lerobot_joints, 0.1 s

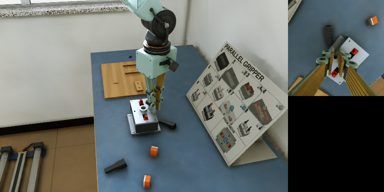R joints -15 41 95 0 43 74, 822 213 98, 0 0 -100, -86 -52 0, 13. Torso joints 22. Camera 628 -513 710, 16 78 -60, 98 -20 1
{"j1.pos": -15.0, "j2.pos": 41.5, "j3.pos": 95.1, "j4.pos": 0.0, "j5.pos": 43.4, "j6.pos": 74.0, "grip.pos": 7, "t1.pos": 22.2}

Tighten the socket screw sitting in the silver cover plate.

{"j1.pos": -15.1, "j2.pos": 41.8, "j3.pos": 94.5, "j4.pos": 0.0, "j5.pos": 43.8, "j6.pos": 54.6, "grip.pos": 7, "t1.pos": 22.2}
